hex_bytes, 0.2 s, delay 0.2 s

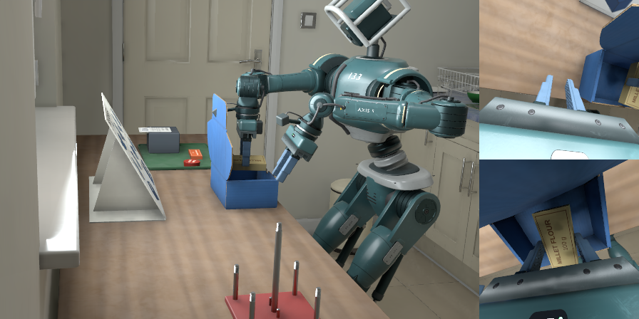R 34 464 1843, -1 100 0, -9 0 100, 59. L 121 448 1629, -47 89 1, -23 -13 96, 26. Base. Camera 1376, 1 25 97, 100 -4 0

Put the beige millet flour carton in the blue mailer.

8257C398F80780A7F38D8800800800800800800C3E800800800
